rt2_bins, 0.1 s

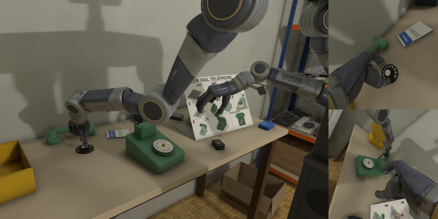R 330 -41 193, 30 20 -93, 36 88 30, 63, tips 14 7 125, 24 85 125, 6 86 126, -9 40 66, -21 39 59. L 619 358 39, 0 0 -100, -98 21 0, 42, tips 15 -18 124, 24 -75 125, 6 -75 125, -10 -40 66, -21 -39 59. Base. Camera -219 594 489, 75 -57 -34, -59 -81 5

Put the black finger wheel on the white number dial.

0 128 128 128 128 128 128 87 128 128 128 128 128 128 128 128 128 128 128 128 128 128 128 128 128 125 128 128 128 143 128 127 128 128 128 128 128 128 128 128 128 128 128 128 128 128 128 128
